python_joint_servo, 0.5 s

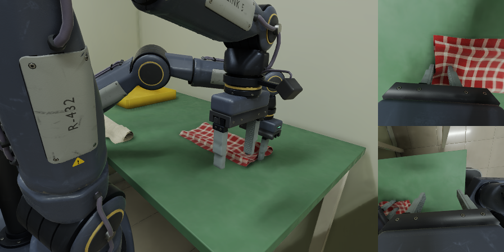R joints -28 -3 -17 109 -21 78 -80, 342 -241 132, 0 0 -100, -99 -11 0, 80. L joints -43 74 -31 36 11 85 36, 572 -113 13, 0 4 -100, -14 99 4, 34. Torso joints 413. Base. Camera 39 -515 340, 54 76 -36, 82 -57 3
right.servo_j([-0.485, -0.047, -0.296, 1.898, -0.364, 1.367, -1.401])
right.gripper.move(0.080)
left.servo_j([-0.752, 1.287, -0.546, 0.627, 0.193, 1.490, 0.628])
left.gripper.move(0.034)
torso.move(0.413)
base.move(0.000, 0.000, 0.000)

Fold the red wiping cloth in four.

right.servo_j([-0.485, -0.046, -0.296, 1.897, -0.364, 1.367, -1.401])
left.servo_j([-0.754, 1.282, -0.544, 0.640, 0.197, 1.476, 0.628])
left.gripper.move(0.001)
